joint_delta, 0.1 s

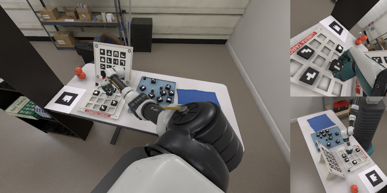R joints 40 15 54 34 -65 -40, 619 -324 73, 0 0 -100, 90 44 0, 21, tips 15 22 124, 16 71 125, 6 45 63, -10 43 56, -22 42 51. Torso joints 415. Base. Head -50 51. Camera 45 -62 732, 40 -48 -78, -77 -64 1

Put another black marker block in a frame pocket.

R511491445505541471485t501517496i502482496m500500500r500500500l500500500 B500500500
